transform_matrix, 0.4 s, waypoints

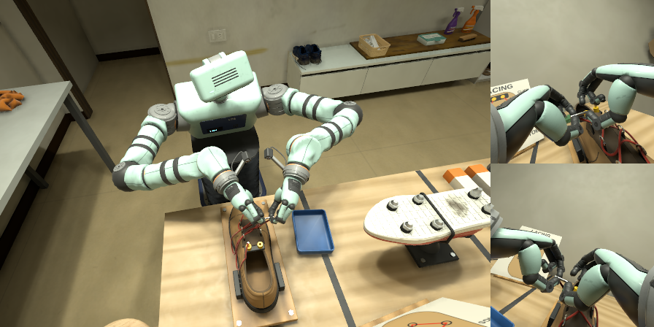R 736 27 168, 54 55 -64, 81 -13 57, 6, tips 15 26 90, 15 53 92, 6 36 62. L 739 43 161, 33 -63 -70, -88 6 -47, 0, tips 15 -30 90, 16 -43 92, 6 -37 56. Base. Camera 1032 -52 705, -67 10 -74, 21 98 -6
right matrix: -0.237 0.811 0.535 0.736 0.823 -0.125 0.554 0.027 0.516 0.572 -0.638 0.168; gripper: 0.006; thumb: 0.015 0.026 0.090; index: 0.015 0.053 0.092; middle: 0.006 0.036 0.062
left matrix: -0.337 -0.880 0.334 0.739 -0.776 0.058 -0.629 0.043 0.534 -0.471 -0.702 0.161; gripper: 0.000; thumb: 0.015 -0.030 0.090; index: 0.016 -0.043 0.092; middle: 0.006 -0.037 0.056
base: 0.000 0.000 0.000

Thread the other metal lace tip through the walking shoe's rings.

right matrix: -0.293 0.819 0.493 0.741 0.848 -0.016 0.531 -0.001 0.443 0.573 -0.690 0.153; gripper: 0.007; index: 0.016 0.053 0.092
left matrix: -0.251 -0.884 0.395 0.750 -0.722 -0.101 -0.685 0.041 0.645 -0.457 -0.612 0.139; thumb: 0.015 -0.033 0.090; index: 0.017 -0.040 0.090
